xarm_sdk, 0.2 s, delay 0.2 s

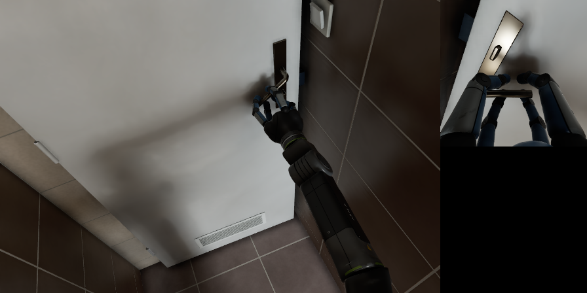R 709 85 995, 75 67 -1, -65 73 22, 31, tips 0 -19 147, 19 0 147, -3 28 150, -29 2 150. Camera 135 -155 1613, 49 38 -78, 42 -89 -17
arm.set_servo_cartesian([709.2, 84.6, 994.7, 92.6, 77.1, 134.2])
arm.set_gripper_position(174)
arm.move_thumb(0.0, -19.0, 146.7)
arm.move_index(18.9, 0.2, 146.6)
arm.move_middle(-3.2, 27.8, 149.9)
arm.move_ring(-29.2, 1.8, 150.4)

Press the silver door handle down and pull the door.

arm.set_servo_cartesian([636.0, 42.6, 1003.6, 111.1, 64.1, 141.8])
arm.set_gripper_position(78)
arm.move_index(18.9, 0.2, 147.0)
arm.move_middle(7.6, 10.1, 142.3)
arm.move_ring(-11.2, -4.6, 143.1)
